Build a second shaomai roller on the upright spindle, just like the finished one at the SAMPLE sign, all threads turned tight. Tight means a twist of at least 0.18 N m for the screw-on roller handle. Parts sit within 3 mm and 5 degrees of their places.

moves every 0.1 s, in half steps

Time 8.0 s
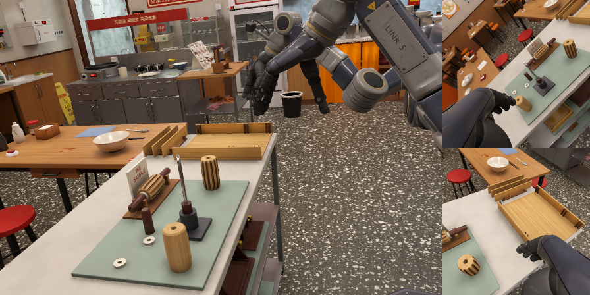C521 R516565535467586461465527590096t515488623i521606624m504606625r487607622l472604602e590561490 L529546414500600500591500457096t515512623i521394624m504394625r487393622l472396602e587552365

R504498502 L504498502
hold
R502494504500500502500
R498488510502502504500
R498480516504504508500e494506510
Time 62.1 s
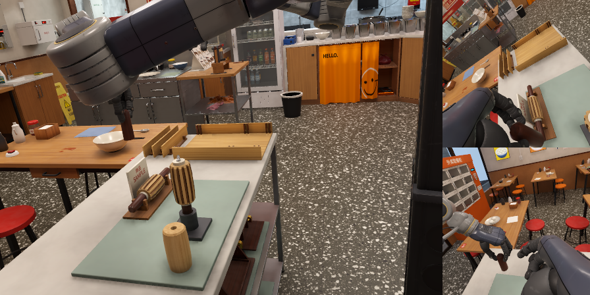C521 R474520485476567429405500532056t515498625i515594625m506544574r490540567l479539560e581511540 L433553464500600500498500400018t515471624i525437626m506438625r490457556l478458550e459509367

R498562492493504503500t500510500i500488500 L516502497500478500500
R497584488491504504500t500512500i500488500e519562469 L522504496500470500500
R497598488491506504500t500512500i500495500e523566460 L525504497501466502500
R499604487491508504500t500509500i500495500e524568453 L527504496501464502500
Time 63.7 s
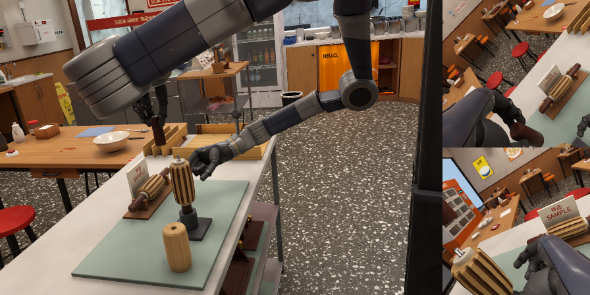C521 R469604475456539419412500547027t515517624i515576626m506544574r490540566l478539560e583559486 L452559463500600500584500446018t515471624i525437626m506438625r490457556l478458550e461516372

R497576484495506503500e454502502 L523506498500466500500
R490562478497504504500e451500510 L526506499500464500500
R482540466499502503500e457500507 L528506498498464501500
R478518457e466500498 L527506496498464501500
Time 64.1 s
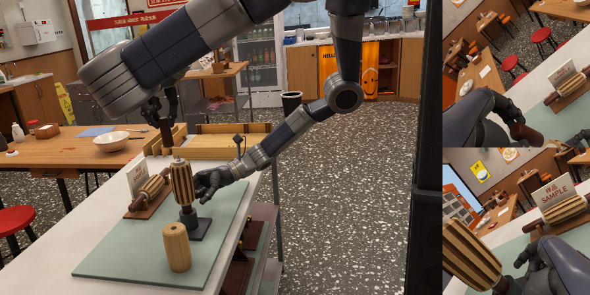C521 R466621470453534419413500550027t515517624i515576626m506544574r490540566l478539560e574560486 L458560463500600500596500474018t515471624i525437626m506438625r490457556l478458550e463518380

R479506461e476500491 L524504495500466500500
R483502468e481502489 L522504496500468500500i497511496m500508496
R488502475e485502492 L519502498500476500500
R491502480e487500495 L513502499500486500500
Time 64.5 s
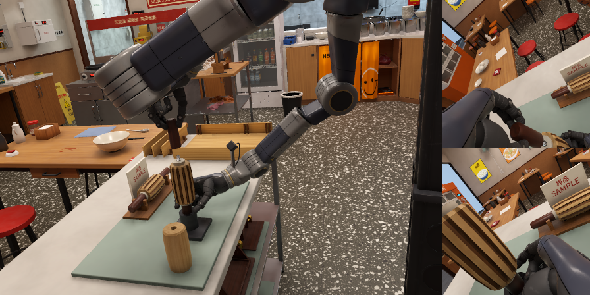C521 R462622463453534419414500550027t515517624i515576626m506544574r490540566l478539560e569560484 L462561462500600500600500497018t515471625i524437626m506438625r490457556l478458550e465521388

R495500489e490498498
L502500499499498498500
R501498497
hold
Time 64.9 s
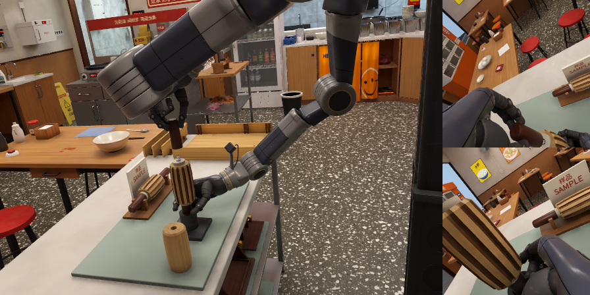C521 R461622462453534419414500550027t515517624i515576626m506544574r490540566l478539560e568560484 L463562463500600500600500500018t515471625i523437626m506438625r490457556l478458550e466521389

hold
L501506497501500502500
L498514496
L498520496
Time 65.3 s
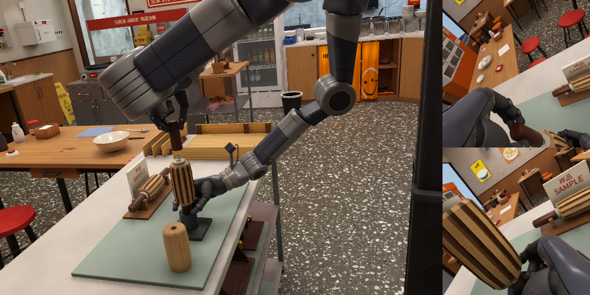C521 R461622462453534419414500550027t515517624i515576626m506544574r490540566l478539560e568560484 L462563462500600500600500500018t515471625i523437626m506438625r490457556l478458550e466522388

L501520497
L501516497
L501514497m500506497
L502512499
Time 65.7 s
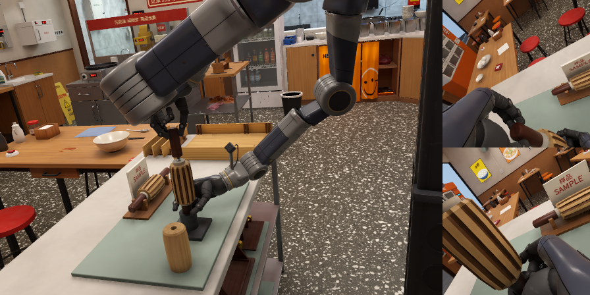C521 R461622462453534419414500550027t515517624i515576626m506544574r490540566l478539560e568560484 L462567462500600500600500500018t515471625i523437626m506438625r490457556l478458550e467524387

L502512499
L502512499
L502510499
L504506498
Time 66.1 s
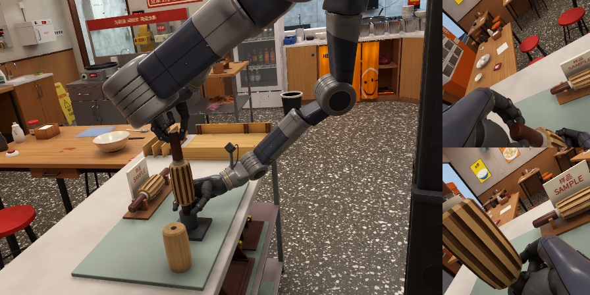C521 R461622462453534419414500550027t515517624i515576626m506544574r490540566l478539560e568560484 L462570462500600500600500500018t515471625i523437626m506438625r490457556l478458550e467525387

hold
hold
hold
Rt500505500i500495500
hold
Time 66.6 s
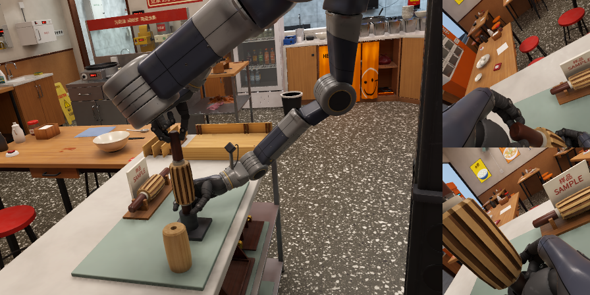C521 R461622462453534419414500550024t515519624i516574626m506544574r490540566l478539560e568560484 L462570462499600501600501500018t515471624i523437626m506438624r490457556l478458550e467525387

R500498500i500495500
Rt500504500i500495500
Ri500495500
Rt500503500i500495500
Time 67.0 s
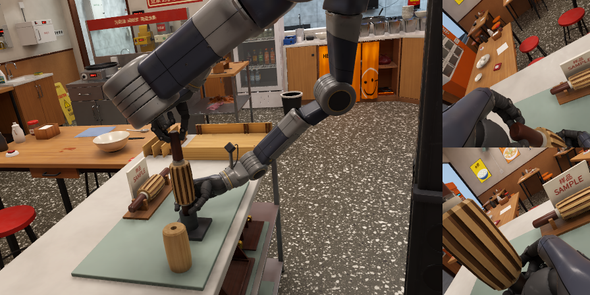C521 R461622462453534419414500550017t515524624i516568626m506544574r490540566l478539560e568560484 L462570462499600501600501500018t515471624i523437626m506438624r490457556l478458550e467525387

Rt500503500i500495500
Rt500503500i500495500
Rt500504500i500494500
Rt500504500i500494500
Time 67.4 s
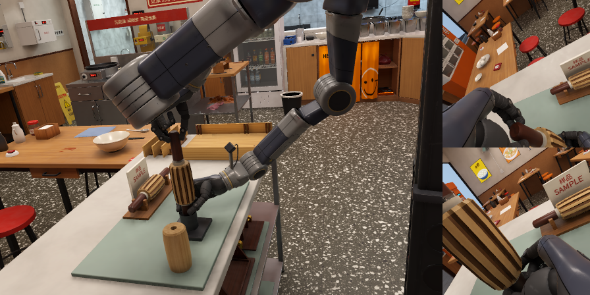C521 R461622462453534419414500550010t515527624i516562626m506544574r490540566l478539560e568560484 L462570462499600501600501500018t515471624i523437626m506438624r490457556l478458550e467525387

Rt500499500i500494500
Rt499500500i500497500 Lt501483495i499511496m500506498
Rt500507498i501493497m500500499r500500499l501500499
Rt501514497i502487495m500500497r500500497l501500497
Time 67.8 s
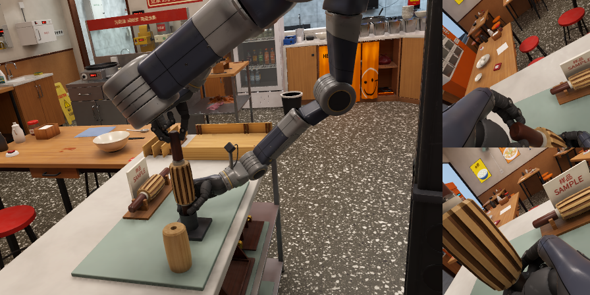C521 R461622462453534419414500550008t515528624i516559626m506544574r490540566l479539559e568560484 L462570462500600501600500500018t515471624i524437625m506438625r490457556l478458550e467525387

Rt502519495i503483493
Rm500500497r500500497l501500497
R503498501m500500497r500500497l501500497
R501498502i503484494m500500497e499502494
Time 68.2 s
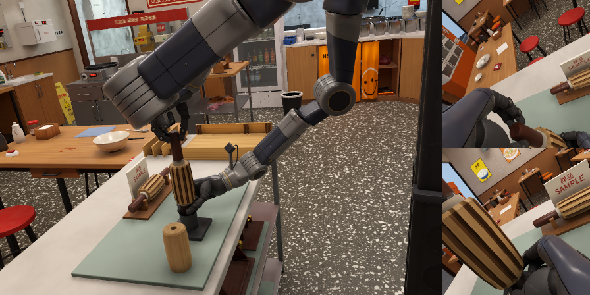C521 R460622461453534419414500550005t516531624i516558625m506544570r491540561l480539555e568560484 L462570462500600501600500500018t515471624i524437625m506438625r490457556l478458550e467525387

R501498502m500500497r500500497l500500498e497502493
R501498502m500500497r499500497l500500498
hold
R499498503m500500497r500501498l500501498
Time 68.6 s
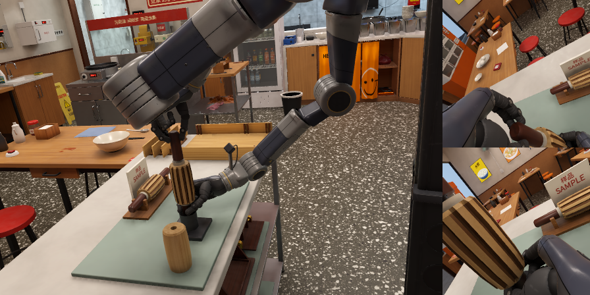C521 R460622461453534419414500550003t516532624i518556625m506544567r490540558l479539553e568560483 L462570462500600501600500500018t515471624i524437625m506438625r490457556l478458550e467525387

L501504497500512500500
R499498503i501487495m500500497r500501498 L501504497500538500500e486488460
R498498501 L501504497500568500500
Rm500501498r499501499l500501499 L501504497498592501500e478470411
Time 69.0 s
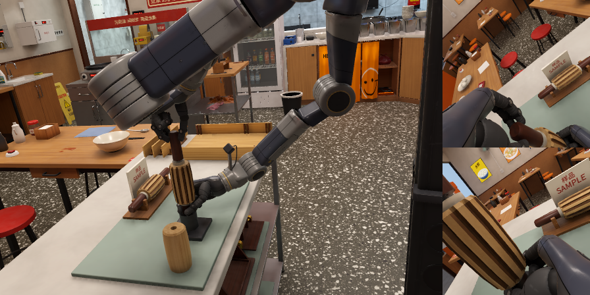C521 R460622460453534419414500550001t516532623i518554624m506544564r490541557l479540552e567560483 L462570462500600501596500472018t515471624i524437625m506438625r490457556l478458550e465523379

R498498501 L500506496498604501500
L502506495500606500500e482446411
Rt502514496r500502499l500501500e497500493 L503506496499600498500e478426435
R500498504 L501506497499584498500e480424467
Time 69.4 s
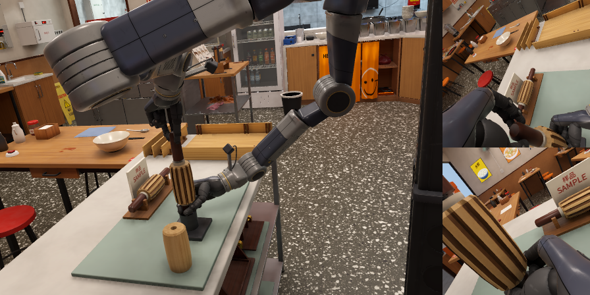C521 R460622460453534419414500550000t516534623i518552623m506545563r490543556l478542551e567560482 L462570462500600500543500410018t515471624i524437625m506438625r490457556l478458550e460511362

L501506497500570500500
L498506496500564500500
L498506496499562498500
L499506498500560500500
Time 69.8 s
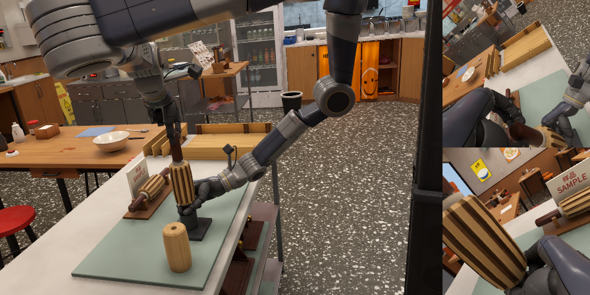C521 R460622460453534419414500550000t517534623i518552623m506545563r490543556l478542551e567560482 L461570462500600500497500400018t515471624i524437625m506438625r490457556l478458550e458500360

L502506499500560500500
L502506499499566498500e501524526
L503506501499578498500
L504504503500588500500
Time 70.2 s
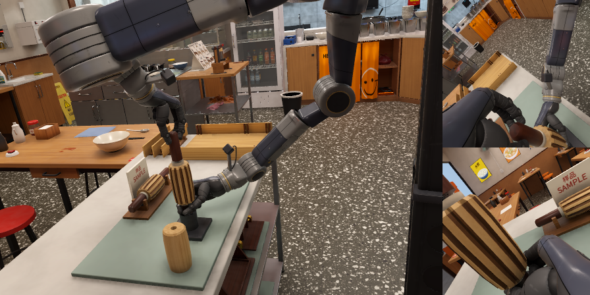C521 R459622460453534419414500550000t517534623i518552623m506545563r490543556l478542551e567560481 L461570462500600500446500416018t515471624i524437625m506438625r490457556l478458550e458505366

L505506502500598500500e500512589
L504506503498608501500
L504506505498612501500e513488631
L506506504497612499500
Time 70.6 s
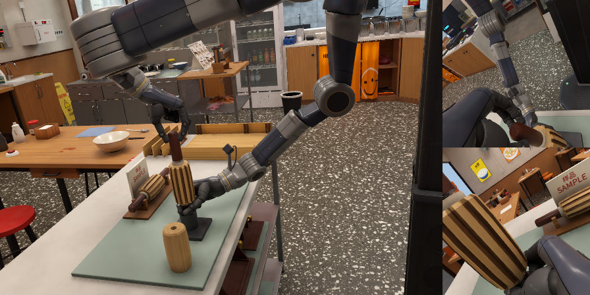C521 R459622460453534419414500550000t517534623i518552623m506545563r490543556l478542551e567560482 L461570463500600500402500480018t515471624i524438625m506438625r490457556l478458550e459505388

L504504505498610501500
Rt501514495i500491497 L506504504498610501500e547480624
L506504504498596501500
L505504502498576501500
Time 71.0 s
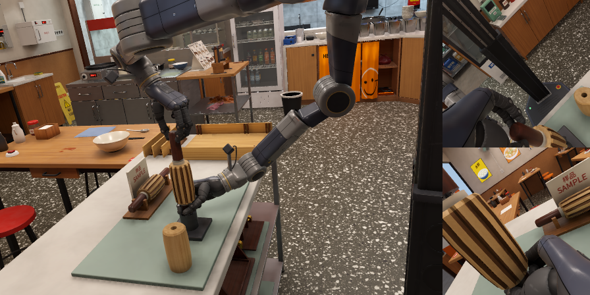C521 R460622460453534419414500550000t517535623i517553624m506545563r490543556l478542551e567560481 L462570464500600500414500551018t515471624i524438625m506438625r490457556l478458550e467501412

L504504500500548500500
hold
hold
L502504499498498501500t502485496i498510497m500505499
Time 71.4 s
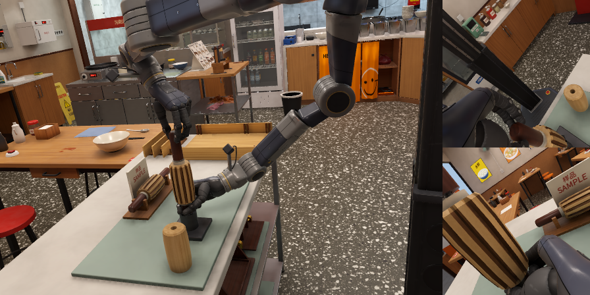C521 R460622460453534419414500550000t517535623i517553624m506545563r490543556l478542551e567560481 L462570464500600500422500563018t515471624i524438625m506438625r490457556l478458550e470501416

L502504499498494501500t501494499i499504499m500502500
L504504498500494500500t500501500i500499500m500499500
L502504499500490500500t500502500i500498500m500498500
L503504501500468500500t500503500i500497500m500497500
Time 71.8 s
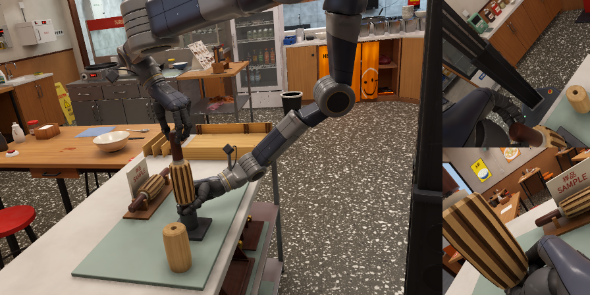C521 R459622460453534419413500550000t517535623i517553624m506545563r490543556l478542551e567560481 L462571464500600499417500556023t514473625i525435625m506436625r490457556l478458550e470501416

L504500500501440502500t500503500i500496500m500496500e472504460
L505500497501414502500t501506500i500493500m500493500r500502504l500502503
L505498497501396502500t501504500m500494500l500501503e454516398
L504498500501390502500i499496500r500502507l501502505
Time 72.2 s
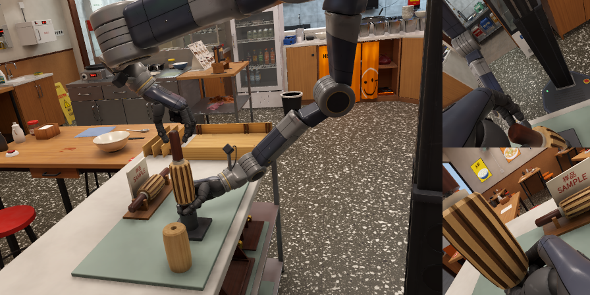C521 R459622460453534419414500550000t517535623i517553624m506545563r490543556l478542551e567560481 L462571464498600498400498492035t515478625i525429625m506429625r490459559l478459553e462503400

L504496500501388502500m500498500l501501503e472516379
L505498502502386504500l501502503
L505498502502388504500r500500502l501501503e490498390
L505496502504402503500r500500502
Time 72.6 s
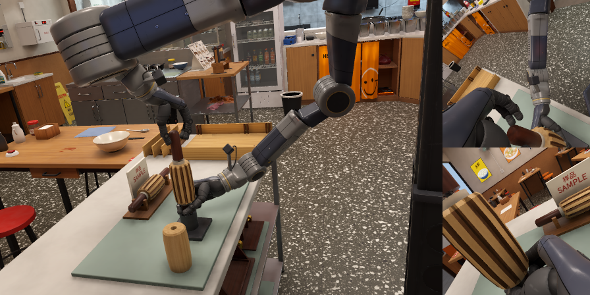C521 R459622460453534419414500550000t517535623i517553624m506545563r490543556l478542551e567560481 L463571464498600496432496426036t515479625i524428625m506428625r490460564l479461557e458505375

L503496501504414503500r500500502l500500502e493462443
L503498501503424501500r500500502e491442467
L503498501503436501500l500500501
L503500501503444501500e494442505
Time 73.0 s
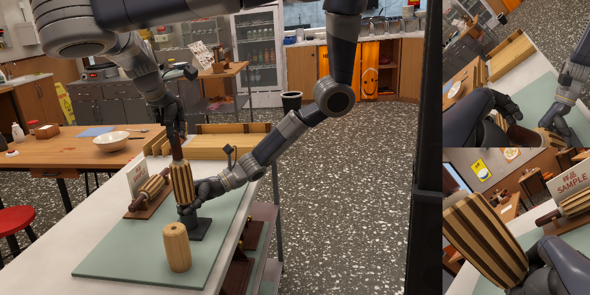C521 R459622460453534419414500550000t517535623i517553624m506545563r490543556l478542551e567560481 L463571464498600497484497401036t515479625i524428625m506428625r490460566l479461559e456495367

L503500501501448502500
L504498500501450502500
L504500500500446500500
L503500501501440502500
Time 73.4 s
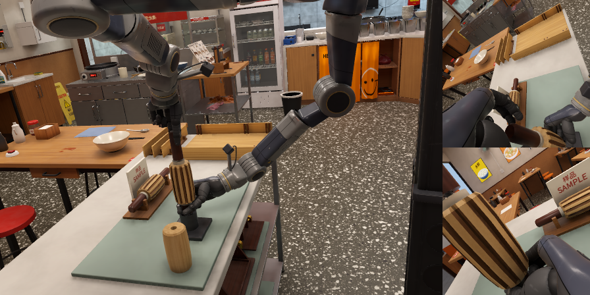C521 R459622460453534419414500550000t517535623i517553624m506545563r490543556l478542551e567560481 L463571464499600497529497404036t515479625i524428625m506428625r490460566l479461559e456488369

L501498502504434503500e502544514
L501498502504426503500
Rt500512496 L501498502501408502500e508556554
L501500502501394502500
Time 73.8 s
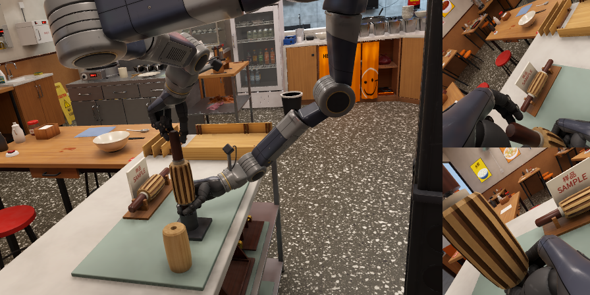C521 R459622460453534419414500550000t517535623i517553624m506545563r490543556l478542551e567560481 L463571464499600498579499439036t515479625i524428625m506428625r490460566l479461559e456499375

L500500500500388504500e520548599
L504500498500390504500
L504500498499408503500e528532584
L505502497498432501500
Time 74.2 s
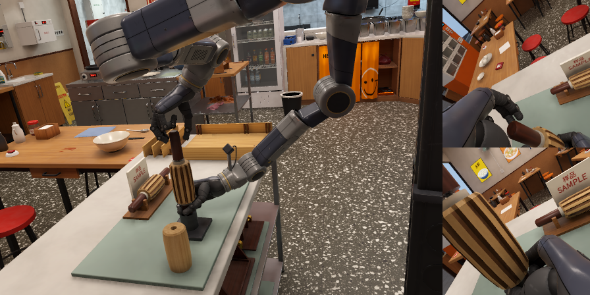C521 R459622460453534419413500550000t517535623i517553624m506545563r490543556l478542551e567560481 L462571464498600498600502508036t515479625i524428625m506428625r490460566l479461559e461508394

L504500498498464501500
hold
hold
L498498496
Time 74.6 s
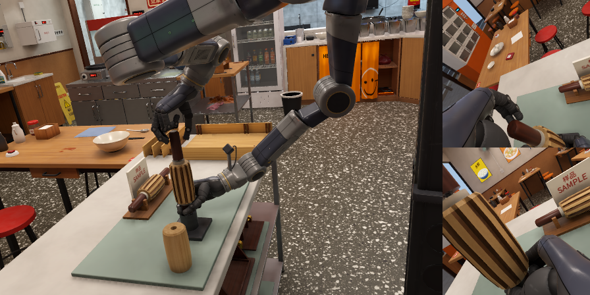C521 R459622460453534419414500550000t517535623i517553624m506545563r490543556l478542551e567560481 L463571464499600498598502518036t515479625i524428625m506428625r490460566l479461559e463510398

L495496498501500497500
L495496498
L495496498
L498498496502502499500
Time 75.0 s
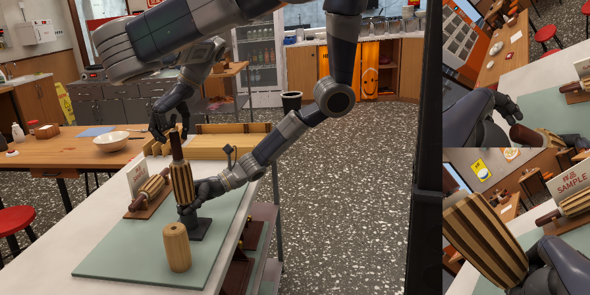C521 R459622460453534419414500550000t517535623i517553624m506545563r490543556l478542551e567560481 L461570464500600498598500518036t515479625i524428625m506428625r490460566l479461559e463510397

hold
L502500499500500500500
hold
Lt500495500i500504500m500504500
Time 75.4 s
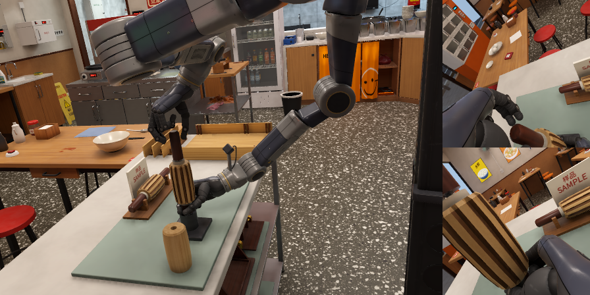C521 R459622460453534419414500550000t517535623i517553624m506545563r490543556l478542551e567560481 L461570463500600499598500518036t515479625i524428625m506428625r490460566l479461559e462510396

L503498501500502500500t500494500i500505500
L503498501500504500500t500494500m500505500
L503498501500506500500t500494499i500505500m500505500
Rt499513496 Lt500499499i500505500m500505500
